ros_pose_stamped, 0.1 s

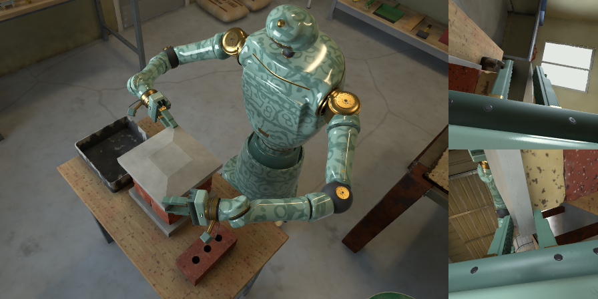R 534 -146 942, 7 97 -24, -1 -24 -97, 31. L 735 76 940, 56 -80 -21, 2 -24 97, 31. Base. Camera 982 447 1762, -49 -39 -78, -70 71 9
right_pose: {position: {x: 0.5338, y: -0.1459, z: 0.9416}, orientation: {x: -0.787, y: 0.025, z: -0.027, w: 0.616}}
right_gripper: {position: 0.0309}
left_pose: {position: {x: 0.7354, y: 0.0759, z: 0.9402}, orientation: {x: 0.755, y: 0.188, z: 0.227, w: 0.586}}
left_gripper: {position: 0.0307}
base: {forward: 0.0000, left: 0.0000, turn_left: 0.000}

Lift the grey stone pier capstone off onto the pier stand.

right_pose: {position: {x: 0.5328, y: -0.1461, z: 0.9600}, orientation: {x: -0.792, y: 0.024, z: -0.030, w: 0.609}}
right_gripper: {position: 0.0004}
left_pose: {position: {x: 0.7345, y: 0.0756, z: 0.9602}, orientation: {x: 0.757, y: 0.185, z: 0.230, w: 0.583}}
left_gripper: {position: 0.0000}
base: {forward: 0.0001, left: 0.0000, turn_left: 0.000}
